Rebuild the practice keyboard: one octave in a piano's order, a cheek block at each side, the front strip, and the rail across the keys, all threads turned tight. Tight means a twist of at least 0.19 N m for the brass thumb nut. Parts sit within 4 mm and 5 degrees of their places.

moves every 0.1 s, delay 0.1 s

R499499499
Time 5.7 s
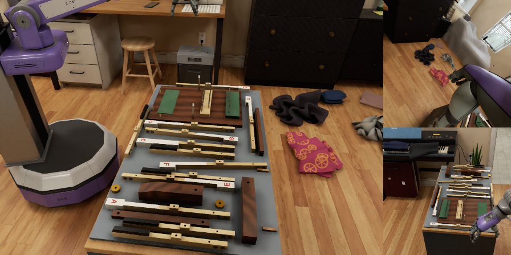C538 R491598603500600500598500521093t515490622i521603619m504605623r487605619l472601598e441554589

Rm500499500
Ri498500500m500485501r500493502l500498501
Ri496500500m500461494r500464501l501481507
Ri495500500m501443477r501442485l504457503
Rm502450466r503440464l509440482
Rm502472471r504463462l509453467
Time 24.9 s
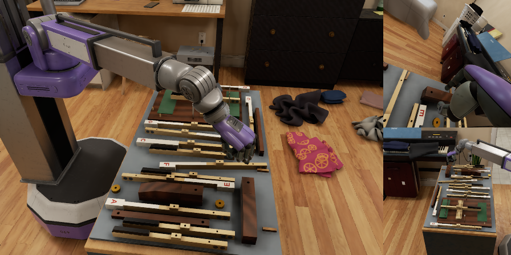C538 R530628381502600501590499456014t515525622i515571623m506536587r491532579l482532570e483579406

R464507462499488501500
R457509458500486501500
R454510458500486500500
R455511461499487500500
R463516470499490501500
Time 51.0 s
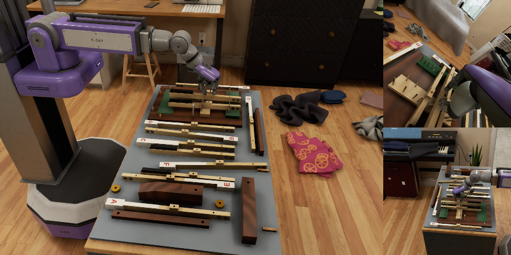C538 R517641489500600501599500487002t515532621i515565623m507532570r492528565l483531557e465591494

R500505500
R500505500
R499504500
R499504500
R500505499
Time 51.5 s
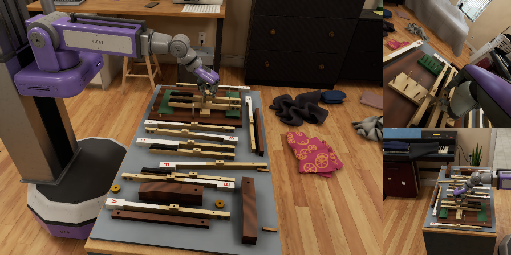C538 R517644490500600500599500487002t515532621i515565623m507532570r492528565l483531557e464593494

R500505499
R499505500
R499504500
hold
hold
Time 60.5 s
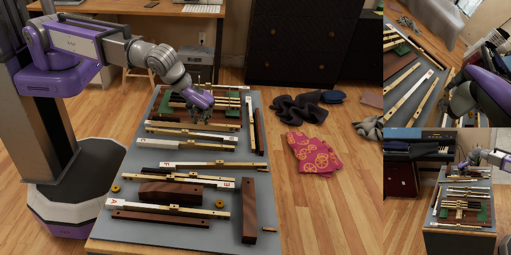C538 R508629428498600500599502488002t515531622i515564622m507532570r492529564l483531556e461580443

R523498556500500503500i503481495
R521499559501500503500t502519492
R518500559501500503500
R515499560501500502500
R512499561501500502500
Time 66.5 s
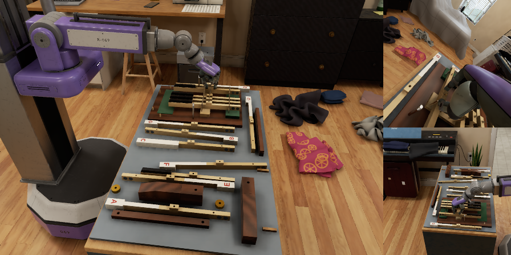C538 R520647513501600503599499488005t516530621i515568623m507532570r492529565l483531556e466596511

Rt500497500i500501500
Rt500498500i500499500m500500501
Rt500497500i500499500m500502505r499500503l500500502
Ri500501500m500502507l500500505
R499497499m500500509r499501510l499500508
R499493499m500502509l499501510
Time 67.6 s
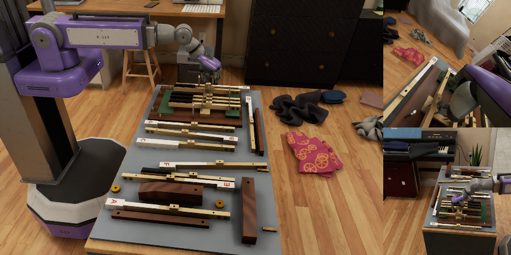C538 R521640512501600503599499485013t516525621i515570623m506536584r491531578l482532570e467590511

R532489464499526501500t499500501
R538494455499533500500
R540498449499538500500
R538499446499542500500
R536500444499545501500
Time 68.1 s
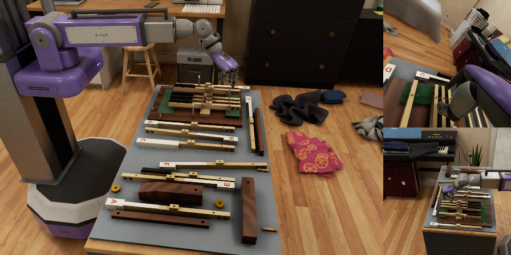C538 R538635493501600502580500440013t515525622i515570623m506536586r491531578l482532570e488585506

R532500446499547501500
R528502450498547501500
R521506459498542501500
R516512469499534501500
R510517479500524501500
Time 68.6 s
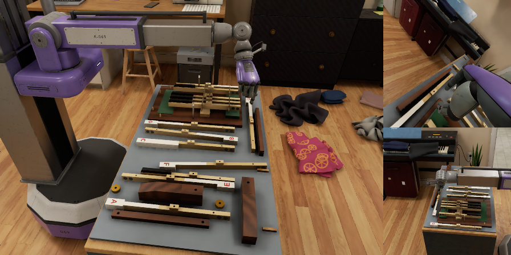C538 R554636467501600500512500401013t515525622i515570623m506536586r491531578l482532570e521586496

R505521488500514501500
R501519495499506500500
R499514499
R499508500
hold
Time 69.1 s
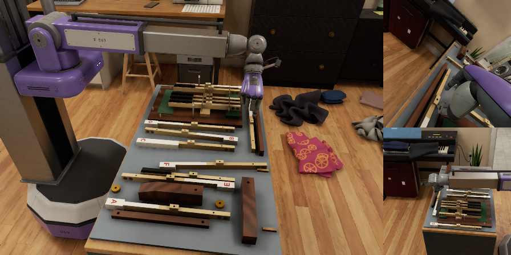C538 R557645461500600500488500401013t515525622i515570623m506536586r491531578l482532570e532594492

hold
hold
R499506500
R498512500
R498512499
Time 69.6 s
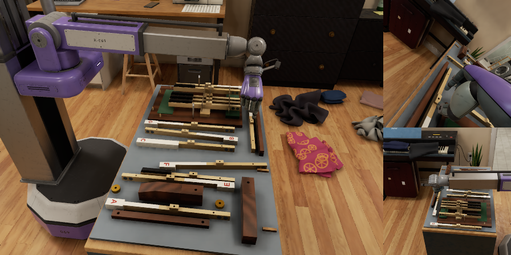C538 R557647461500600500488500401013t515525622i515570623m506536586r491531578l482532570e532596492

R499509499
R499508500
R499508500
R499506500
R499504499
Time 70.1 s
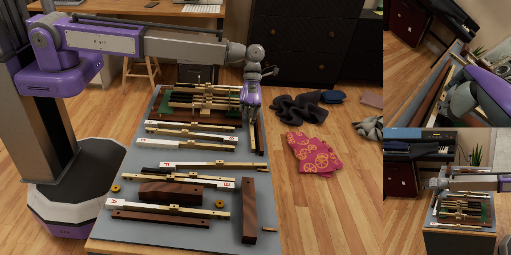C538 R557653461500600500488500401013t515525622i515570623m506536586r491531578l482532570e531601492

hold
hold
R500501500t500504500i499499500
Rt500506500i499497500
Ri500497500
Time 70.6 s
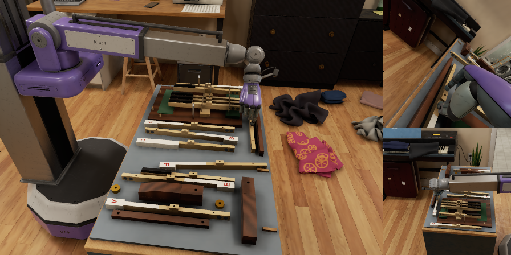C538 R557654461500600500488500401012t514526622i515570623m506536586r491531578l482532570e531602492

Rt501506500i501495500
R499501499t501505498i501495499
Rt502512496i502487498m500499497r500499497l501500498
Rt502518493i503480495m500498496r500499496l502499496
Rt502518493i503479494m500498496r500499496
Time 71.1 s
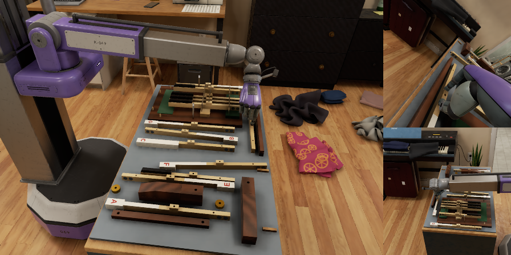C538 R557654461500600500488500401004t515532621i516566623m506536585r491531577l482532569e531602492

Rt502519493i503478494m500498496r500499496l502499496
Ri503479494m500498496r500499496l501499496
Rm501499496r500499496l501499496
Rm501499496r500499496l501499496
Rm500499496r500499496l501500497
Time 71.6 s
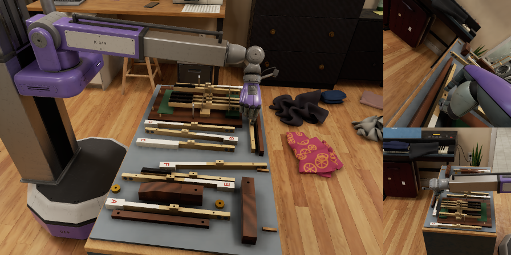C538 R557654461500600500488500401002t515532621i515565623m507533579r492529571l484530562e531602492

R499496500m500499496r500499496
R499489500m500499496r500499496l500501499
R499479500m500499496r500500496l500501499
R499470500
R499465500m500500497r500500497l500501499
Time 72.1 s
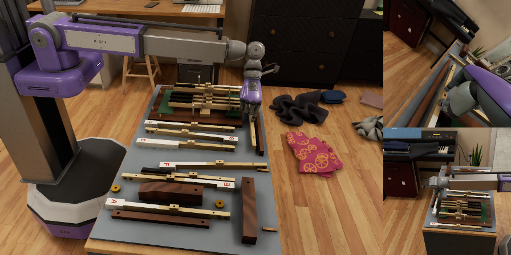C538 R557649461500600500488500401002t515532621i515565623m507532573r492528567l484531558e531598492

R500463499
R499462499
R499460499r500501498
R499467500
R499484500
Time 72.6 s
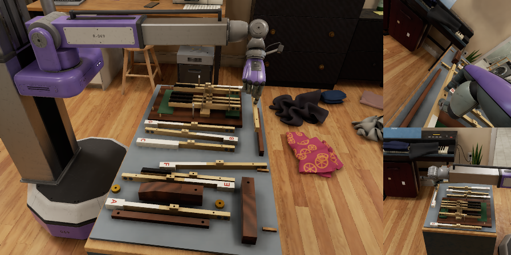C538 R557629461500600500488500401002t515532621i515565623m507532571r492528565l483531557e531582492

hold
hold
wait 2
R499498500
R499494500e500495500
R499488499e500489500
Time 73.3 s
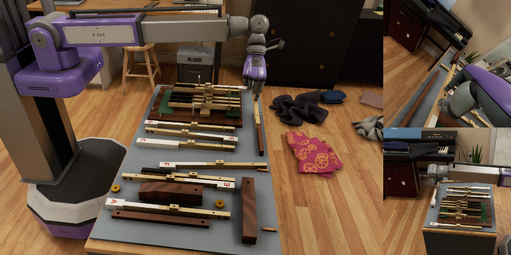C538 R557627461500600500488500401002t515532621i515565623m507532571r492529565l483531557e531579492

R499483499e500484500
R499479499e501480499
R500474500e501475500
R499470500e501472500
R499469500e500471500
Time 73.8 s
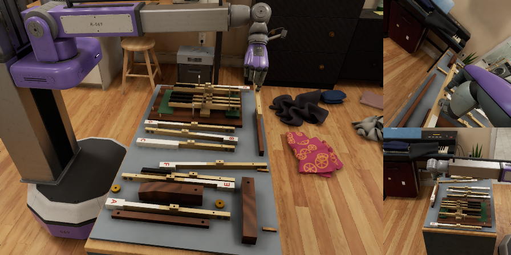C538 R557617461500600500488500401002t515532621i515565623m507532571r492529565l483531557e531569492

R499472500e500473499
R499475500e501476499
R499476499e500477499
R499476499e501477499
R499475499e501476500
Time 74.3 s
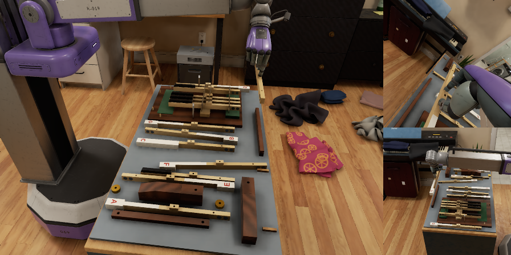C538 R557603461500600500488500401002t515532621i515565623m507532571r492529565l483531557e531555492

R499475500e501476500
R499476500e501477500
R499476500e501477500
R499475500e501476500
R499475500e501476499
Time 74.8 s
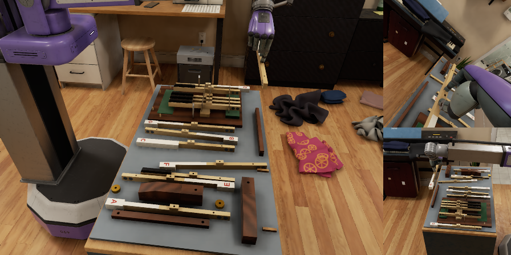C538 R557591461500600500488500401002t515532621i515565623m507532571r492529565l483531557e531543492

R499476499e501477499
R499475499e501476499
R499476499e500477499
R499479500e500480500
R499485500e500485500
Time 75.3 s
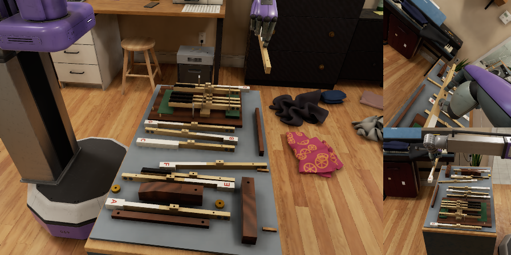C538 R557578461500600500488500401002t515532621i515565623m507532571r492529565l483531557e531531492

R499490500
hold
hold
hold
hold
hold
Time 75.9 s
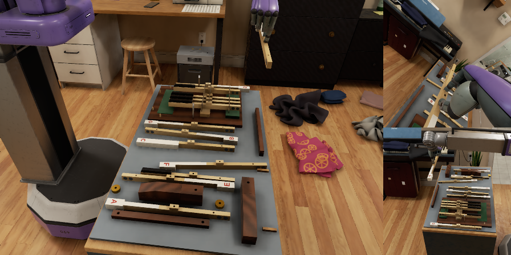C538 R557575461500600500488500401002t515532621i515565623m507532571r492529565l483531557e531527492

R497503504501496500500
R495509509501490500500
R492518518501483500500
R488525526502477500500
R484533534503470500500
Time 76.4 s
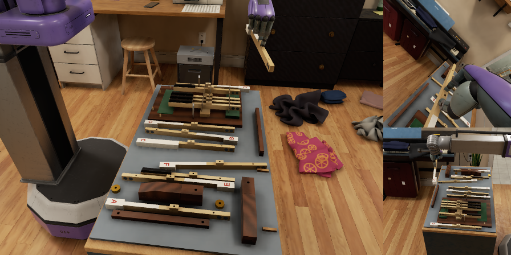C538 R555581467499600501506501400002t515532621i515565623m507532571r492529565l483531557e526530495

R481537539503467500500
R478537541503466500500
R475537542503466501500
R472535542502468501500
R470534541502469501500
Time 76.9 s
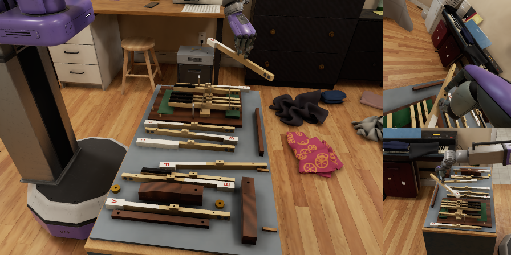C538 R544601488496600504561506421002t515532621i515565623m507532571r492529565l483531557e503546505

R468533540502470501500
R466532539503470502500
R464532537502471502500
R464532535502473502500
R467530530502477502500
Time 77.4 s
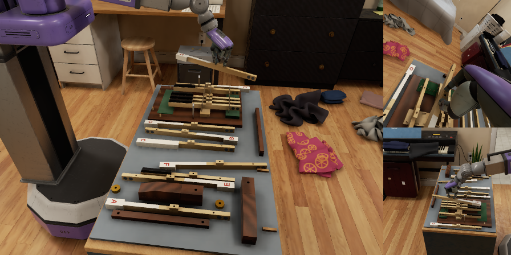C538 R527619508491600503592510463002t515532621i515565623m507532571r492529565l483531557e481560513

R472529523502481501500
R480525515501487501500
R488521509501492501500
R495514504
R498509500
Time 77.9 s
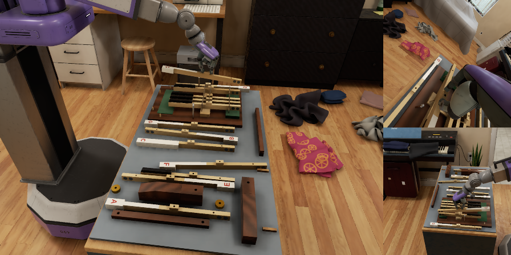C538 R516633518488599502599512488002t515532621i515565623m507532571r492529565l483531557e470571515

R499503499500500500500
hold
hold
R499500499
R500501498501501499500
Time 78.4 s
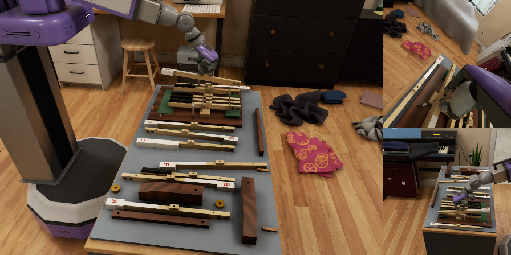C538 R516634518488599502599512488002t515532621i515565623m507532571r492529565l483531557e470573515

R500502497501501498500
R499503498
R499504499
R499504500
R499504500
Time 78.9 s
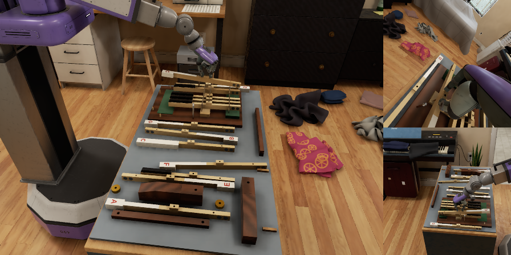C538 R516637517490599503599511487002t515532621i515565623m507532571r492529565l483531557e469575515

R499504500500500498500
R498504499500500496500
R497504499500500495500
R497504500500500495500
R497504500500500495500
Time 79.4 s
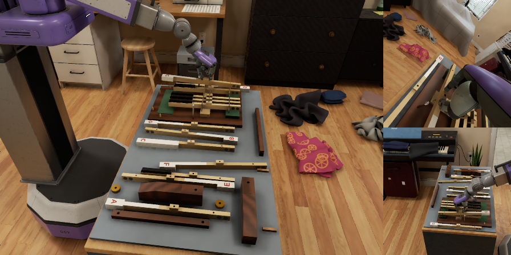C538 R515639517495600502599505487002t515532621i515565623m507532571r492529565l483531557e467578515

R497504500499500495500
R497505500499500496500
R498504500500500497500
R499504499
R500505499
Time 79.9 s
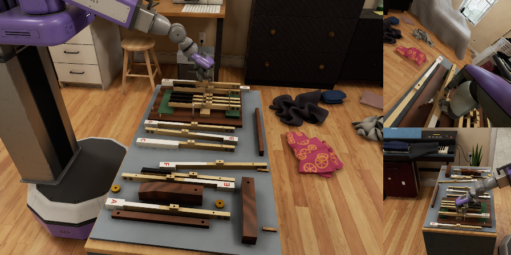C538 R514642517502600502599498488002t515532621i515565623m507532571r492529565l483531557e463581515

R500505499
R499504499
R499504499
R500504499
R500504500
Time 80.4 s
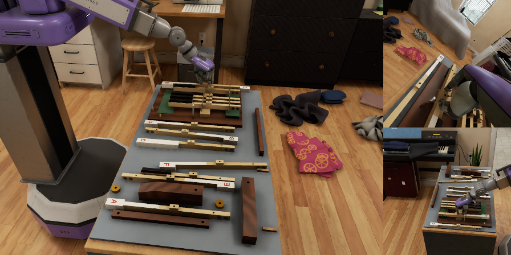C538 R514645517502600502599498488002t515532621i515565623m507532571r492529565l483531557e463584515

R499505500
R499505499
R499503499
hold
hold
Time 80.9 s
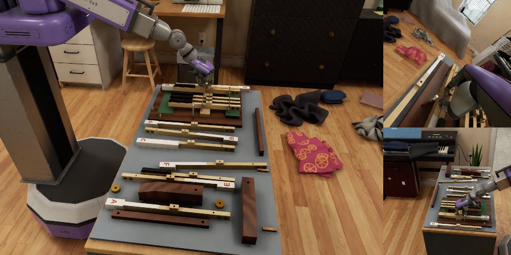C538 R514647517502600502599498487002t515532621i515565623m507532571r492529565l483531557e463586515

R500500499t501509497i502489498
Rt501500500i500499500r500500501
Rt500499500i500501500r499500500
Rr500500499
Rt500499500i500501500r500500499
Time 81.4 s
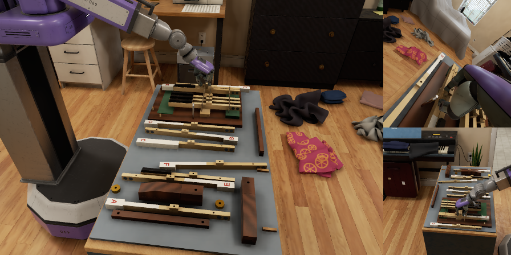C538 R515647517502600502599498488004t515530621i515567623m507532571r492529565l483531557e463586515

Ri500501500
Rt500497500i500502500
Ri500502500
Rt500497500i500501500
Ri500499500
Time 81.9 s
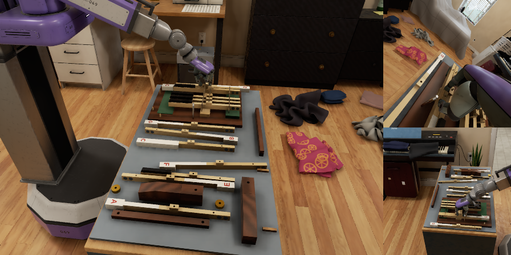C538 R515647517502600502599498488007t515528621i515569623m507532571r492529565l483531557e463586515

hold
Rt500498501
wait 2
R499496500
R499490500t499498500
R500482498500501500500t500498500m500500503r500500502l500500502
R501477495500503500500i500501500m500500506r500500503l499501504
